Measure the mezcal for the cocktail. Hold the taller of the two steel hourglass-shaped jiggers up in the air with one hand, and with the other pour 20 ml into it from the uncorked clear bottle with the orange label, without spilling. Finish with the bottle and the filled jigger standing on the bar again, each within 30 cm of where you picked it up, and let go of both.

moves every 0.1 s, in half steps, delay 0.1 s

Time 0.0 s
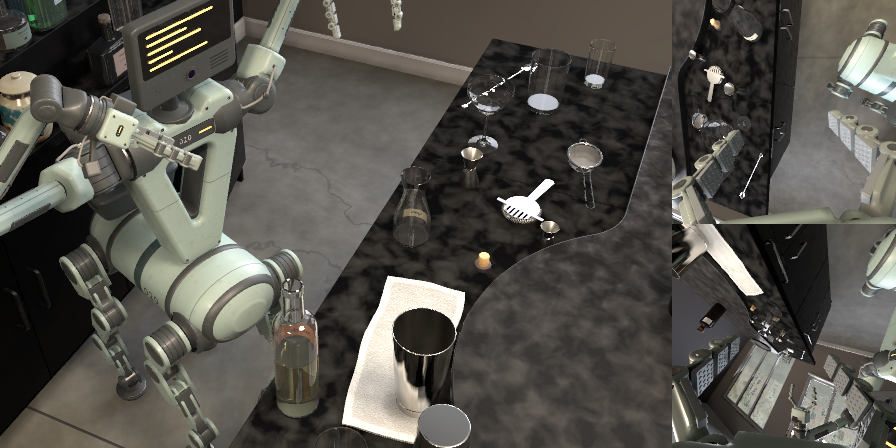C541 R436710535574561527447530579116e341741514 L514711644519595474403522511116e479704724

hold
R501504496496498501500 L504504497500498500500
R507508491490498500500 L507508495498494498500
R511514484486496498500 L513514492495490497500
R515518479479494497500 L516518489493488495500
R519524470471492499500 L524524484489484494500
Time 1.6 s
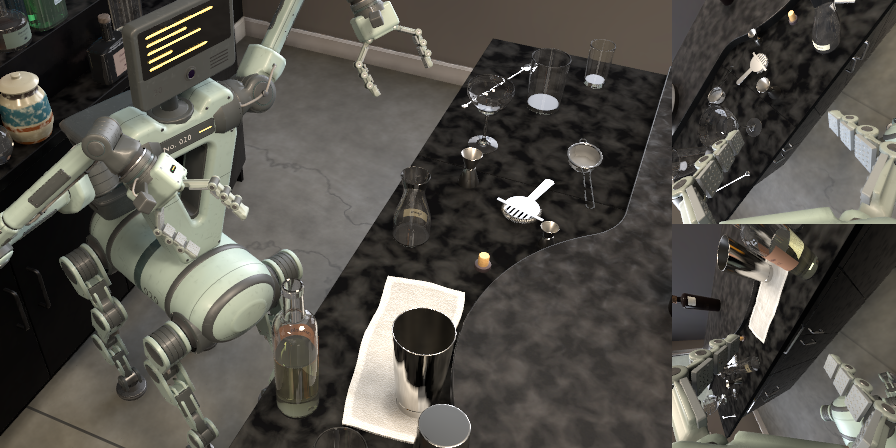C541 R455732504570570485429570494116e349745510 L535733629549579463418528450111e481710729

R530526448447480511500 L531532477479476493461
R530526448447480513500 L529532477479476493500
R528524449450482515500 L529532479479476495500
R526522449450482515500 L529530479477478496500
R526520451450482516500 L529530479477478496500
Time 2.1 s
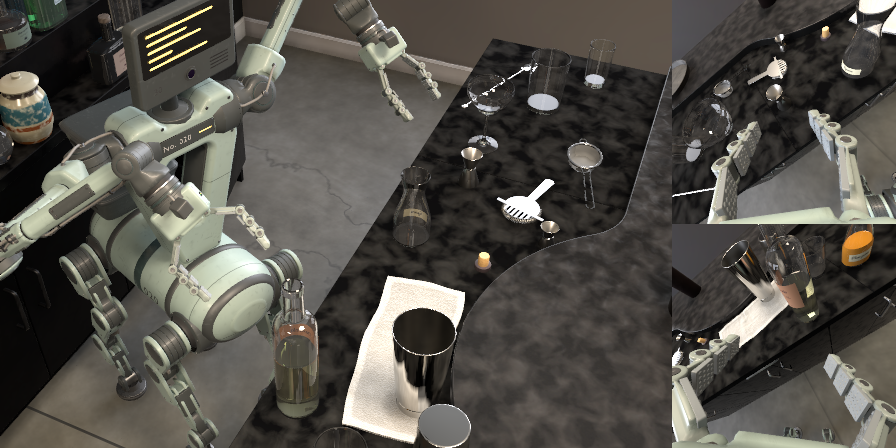C541 R463739490566566464426546450116e353746509 L543742623561568460433518428072e480708728

R525520453452484518500 L527530479477478496500e508494488
R523516456455486520500 L527528479477480496500e525508492
R520512462460488517500 L523526482477482496500e529510493
R515508471470490513500 L520520485479486497500e519502491
R509508478479494510500 L512514490486490498500e511498490
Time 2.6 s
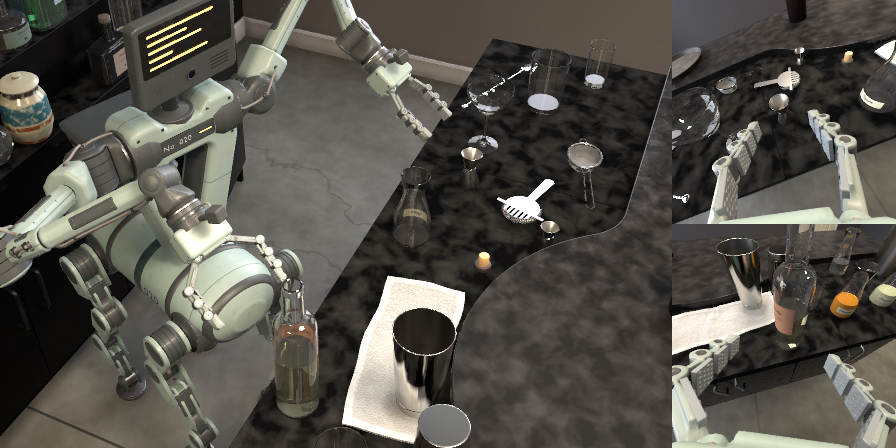C541 R469743479561560448430509429116e357747508 L550749618571557459447504415072e485707725

R508506485485496507500 L509510492491492497500
R505502491488498504500 L505506495494496499500
R501500496494498503500 L504504497496498501500
R500500498
R500500498500500500500
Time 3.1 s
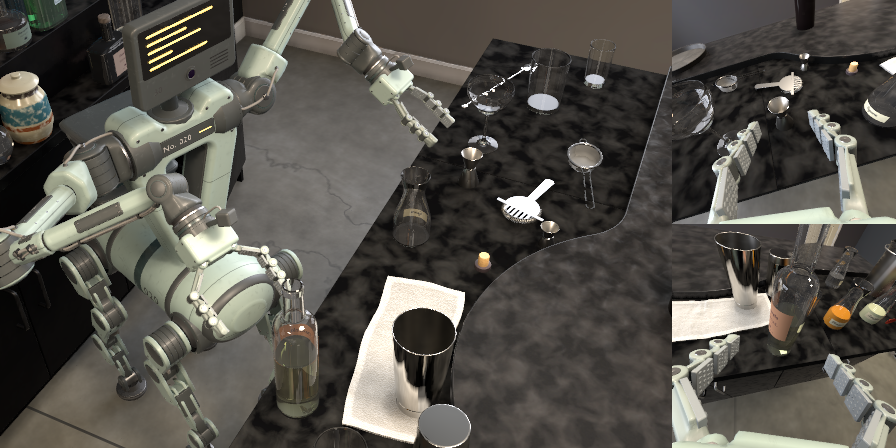C541 R470743476560558444432500427116e358747508 L552751616573555459451500413072e486707724

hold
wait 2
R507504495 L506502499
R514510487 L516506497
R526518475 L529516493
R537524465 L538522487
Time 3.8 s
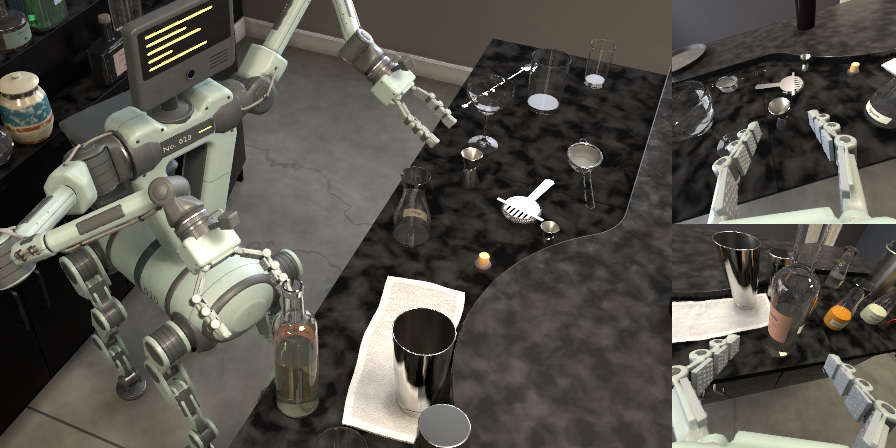C541 R472745474560557444432500427116e360748507 L554752616573555459451500413072e488708722

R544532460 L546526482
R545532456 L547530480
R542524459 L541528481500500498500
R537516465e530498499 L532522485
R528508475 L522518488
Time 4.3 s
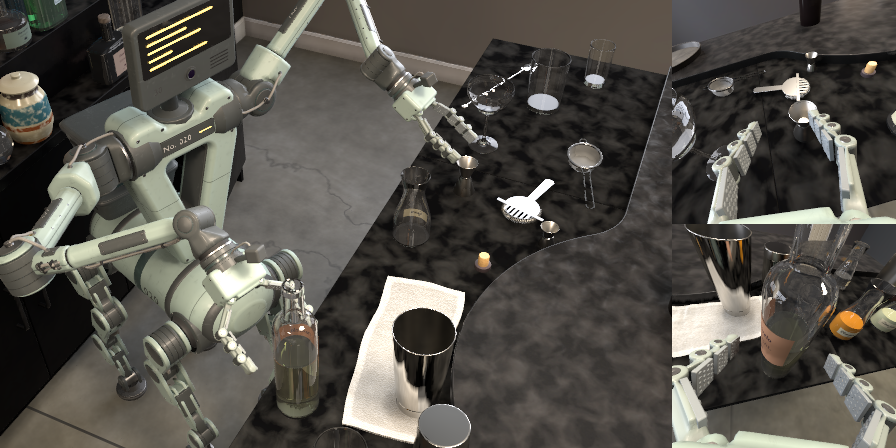C541 R484752463560558444432500427116e370749506 L566759611573554459451500413072e497709716

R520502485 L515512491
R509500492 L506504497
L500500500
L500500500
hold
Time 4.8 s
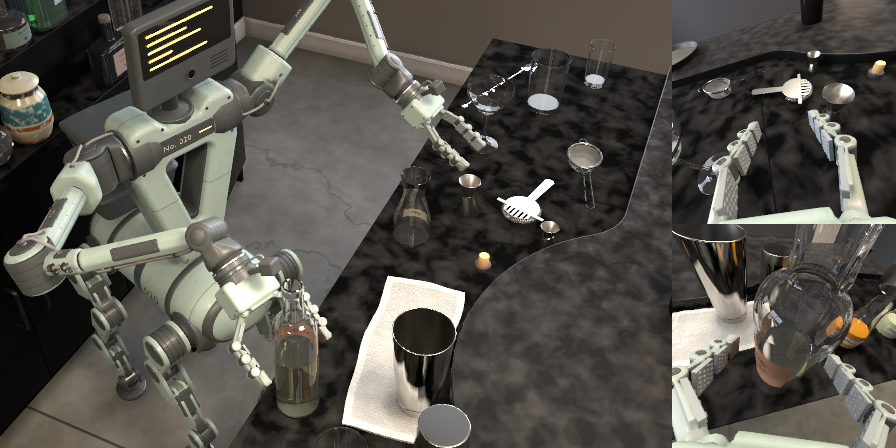C541 R487753460560558444432500427116e372749506 L568761610573554459451500413072e498709714

hold
hold
L492494501
L484486503e484490503
L469476499
L460468489
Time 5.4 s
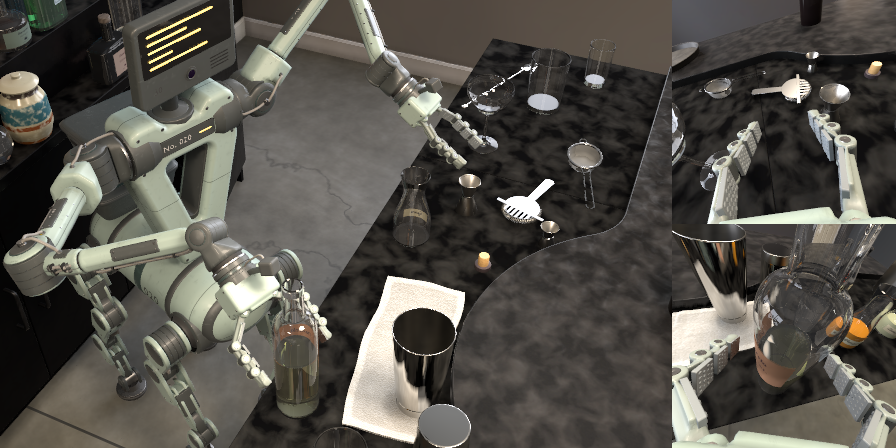C541 R487753460560558444432500427116e372749506 L565758610573554459451500413072e496707714

L456468467
L457476446e511482460
L468490432e536498449
L486502429e547506443
L512516439e550514447
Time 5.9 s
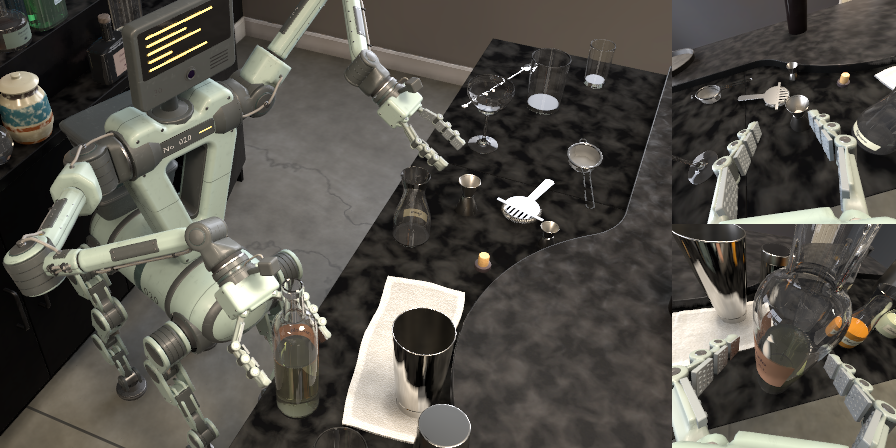C541 R487753460560557444432500427116e372749506 L556753595573554459451500413072e500703703

L533528454e543516456
L541532469e537522469
L537528480e535530482
L528520487e527524491
L519512491
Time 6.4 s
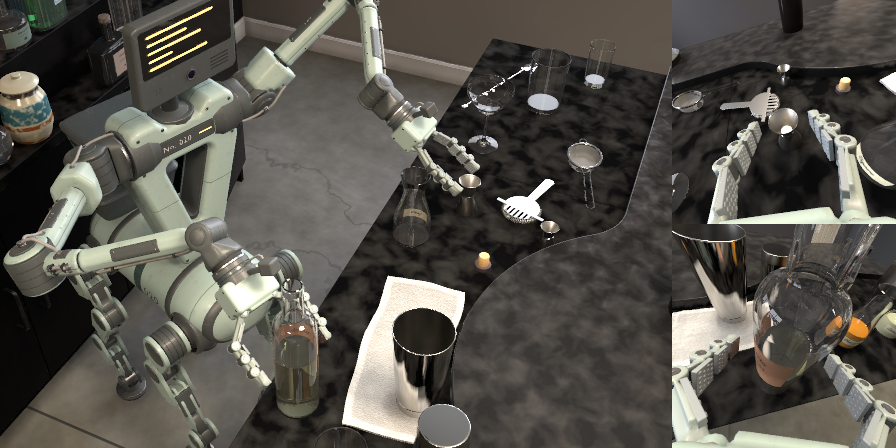C541 R487753460560557444432500427116e372749506 L564761587573555459451500413072e510708694

L510504496
hold
hold
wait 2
R500500500500500500460 L500500500500500500460
R500500500500500500460 L500500500500500500460
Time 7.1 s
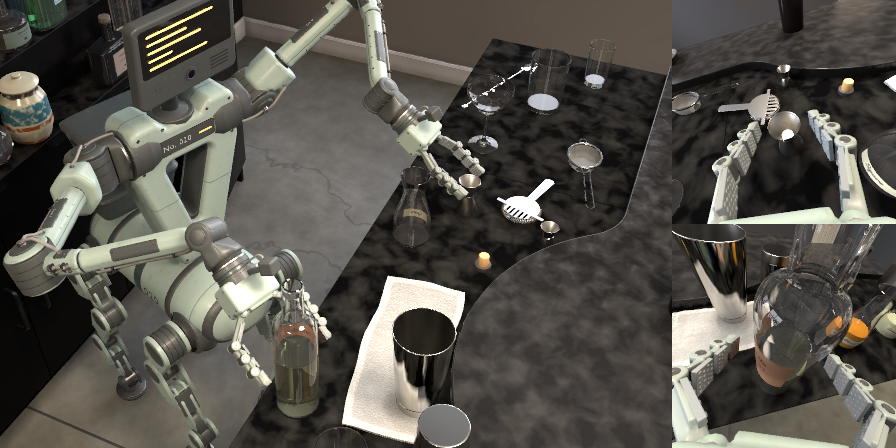C541 R487753460560557444432500427116e372749506 L566761586573554459451500413072e510709694

R500500500500500500460 L500500500500500500460
R500500500500500500460
R500500500500500500460
R500500500500500500460 L500500500500500500460
R500500500500500500460 L500500500500500500460
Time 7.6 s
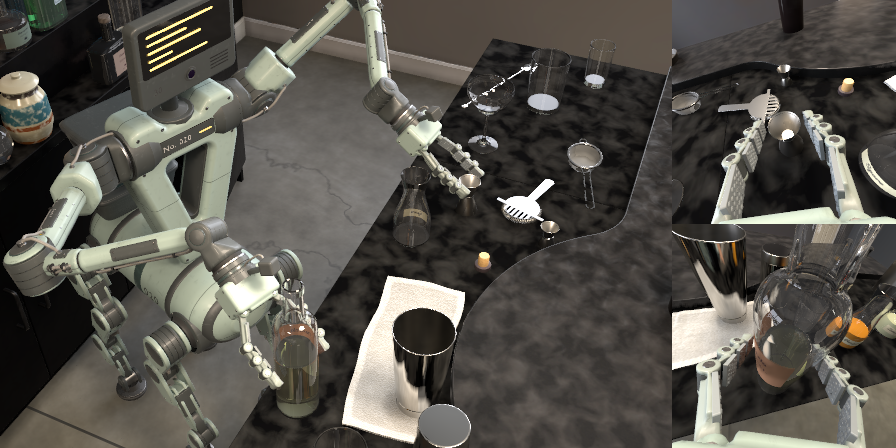C541 R487753460560557444432500427073e372749506 L566761586573554459451500413045e510709694

R500500500500500500460 L500500500500500500490
R500500500500500500490 L500500500500500500490
R500500500500500500490 L500500500500500500490
R500496500500500500490 L500498500
R500492500 L500494500
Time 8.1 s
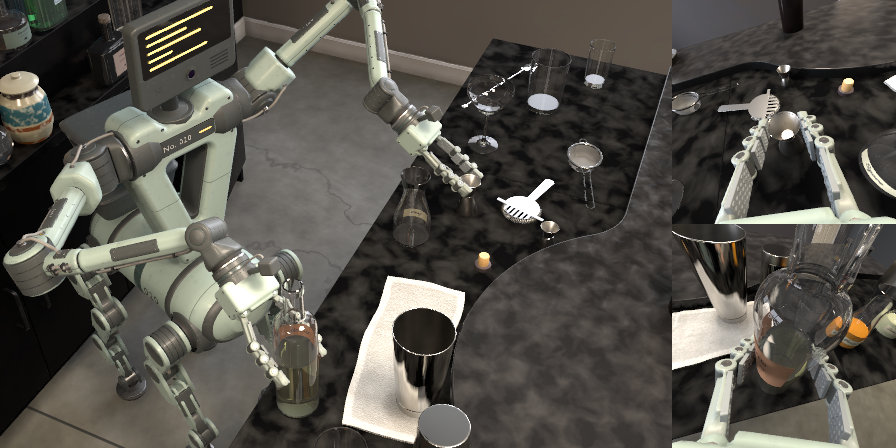C541 R487753460560557444432500427067e372749506 L566761586573554459451500413042e510709694

R500484500 L500486500
R498474500 L498478500
R498460502 L498470502
R499454504 L500462502
R499452504 L500462502
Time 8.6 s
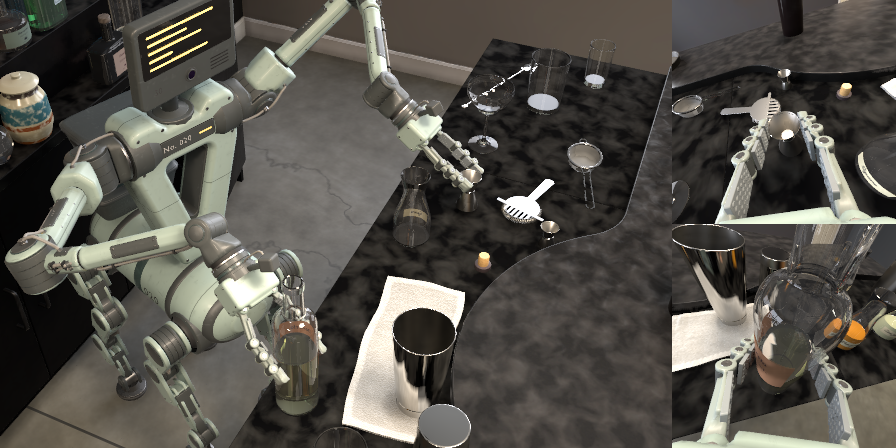C541 R487748460560558444432500427067e374746507 L566756586573554459451500413042e508707695

R498460502 L498468500
R498468502 L498476500
R498480502 L498482500
R498486502 L500490502
R498490502 L500494502
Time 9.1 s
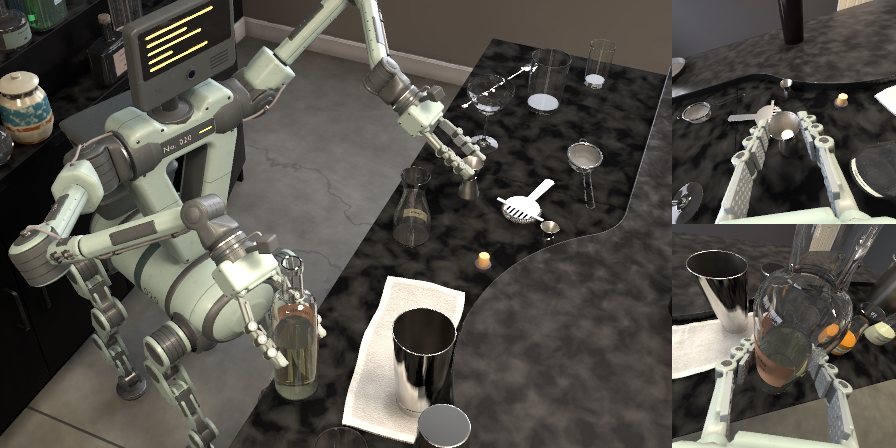C541 R487741460560558444432500427067e376744507 L565749586573554459451500413042e507706695

hold
hold
hold
hold
hold
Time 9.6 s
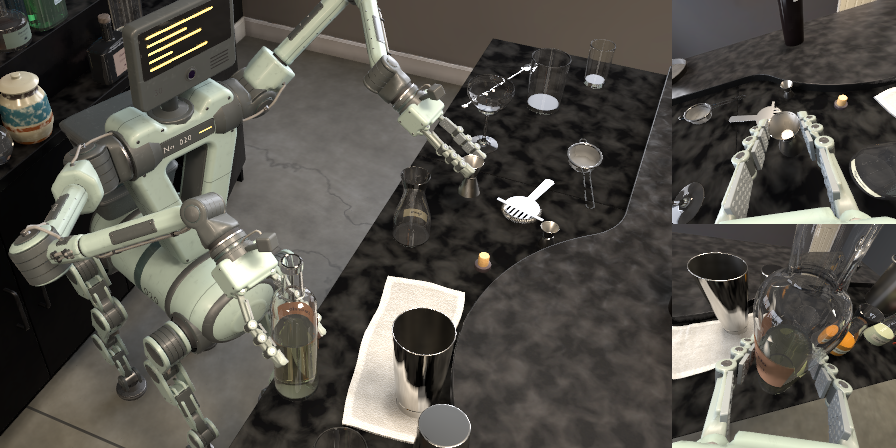C541 R487741460560558444432500427067e376744507 L566749586573554459451500413042e507706695

R499494504
hold
hold
L498498502
R498494502
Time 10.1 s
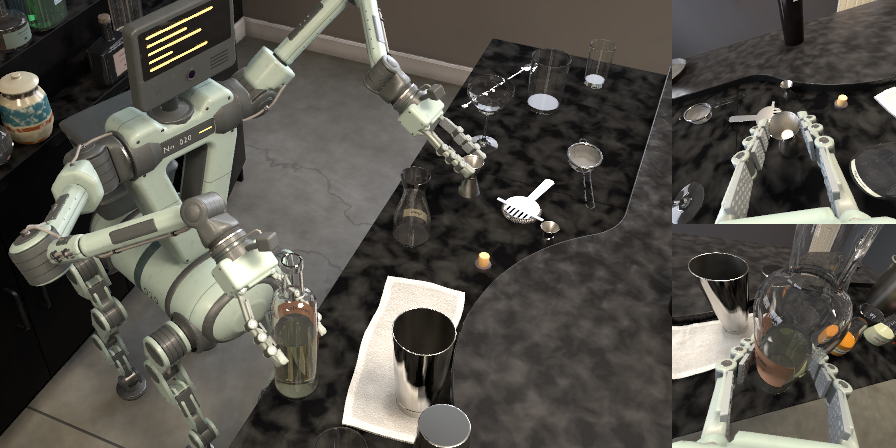C541 R487741460560558444432500427067e376744507 L566749586573554459451500413042e507706695

R499492504
R501490508498500500500 L496496503500502500500
R505488515496500503500 L494492503500504500500
R509482529493498505500 L488486504500510500500
R513476540491496508500 L482482503500514500500
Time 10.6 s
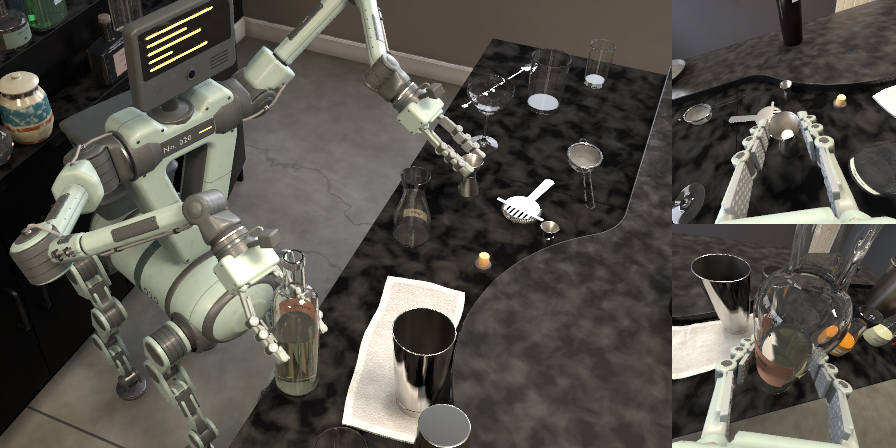C541 R488739462559558443432498427067e377742508 L565748586572554457449500414042e507706697

R519470554489496510500 L476474504500520500500
R525464565486496513500 L470472505500524500500
R530460580482494515500 L464468506500528500500
R533460588480492515500 L461468507500532500500
R532462592479492518500 L458468505498536500500
